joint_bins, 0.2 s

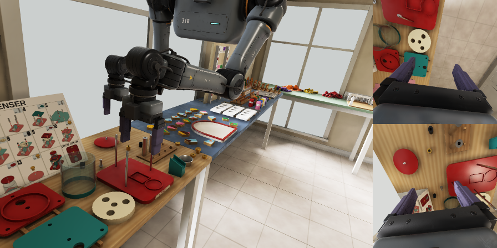R joints -18 3 -7 120 6 -102 2, 322 -224 204, 0 0 -100, 0 100 0, 94. L joints 27 -7 -13 78 1 -106 14, 562 109 271, 0 0 -100, 0 100 0, 94. Torso joints 786. Base. Camera 1006 469 550, -83 -43 -35, -50 86 12

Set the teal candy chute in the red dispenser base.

128 128 128 128 128 128 128 255 128 128 128 128 128 128 128 255 128 128 128 128
